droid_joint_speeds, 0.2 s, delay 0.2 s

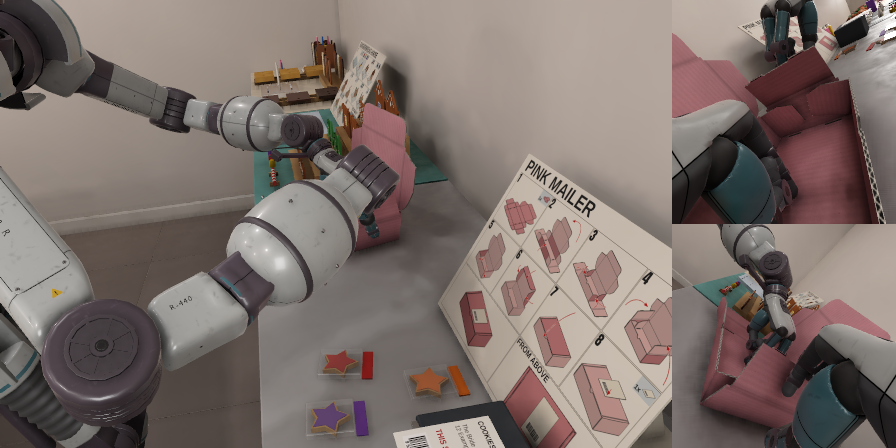R joints 58 41 -45 100 93 -52 -55, 691 -55 95, 23 35 -91, 8 92 38, 26, tips 21 26 153, 22 89 154, 9 54 93. L joints 55 51 -53 104 76 -35 -19, 679 122 19, 16 -28 -95, -57 76 -32, 0, tips 30 -54 100, 28 -49 148, 9 -54 93. Torso joints 514. Base. Camera 518 -1003 571, 10 89 -45, 99 -15 -9

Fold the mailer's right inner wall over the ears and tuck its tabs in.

[0.00, -0.08, -0.05, 0.04, -0.14, 0.04, 0.13, 0.78, 0.000, 0.000, 0.000, 0.000, 0.000, 0.000, 0.000, 0.000, 0.000, 0.00, 0.00, 0.00, 0.00, 0.00, 0.00, 0.00, 1.00, 0.000, 0.000, 0.000, 0.000, 0.000, 0.000, 0.000, 0.000, 0.000, 0.000, 0.000, 0.000, 0.00]
